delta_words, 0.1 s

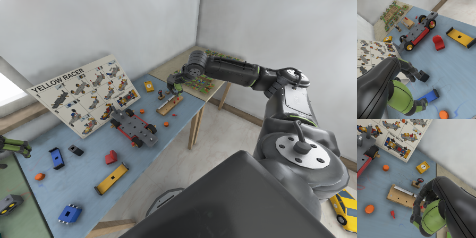R -20 399 473, -1 100 0, -67 -1 74, 0, tips 17 39 105, 20 51 107, 7 44 68, -10 41 60, -21 40 55. L -555 404 145, -1 100 0, -73 -1 -69, 45, tips 15 -17 124, 23 -77 126, 6 -77 125, -10 -40 66, -21 -39 60. Base. Camera 583, 0 78 62, 100 0 0

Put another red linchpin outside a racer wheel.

R right 1 down 15 away 1 tipaway 1 cw 4 tipright 3t500501499i500498499m500500500r500500500l500500500 L right 1 close 1t500500501i500501500m500500500r500500500l501500500 B500500500
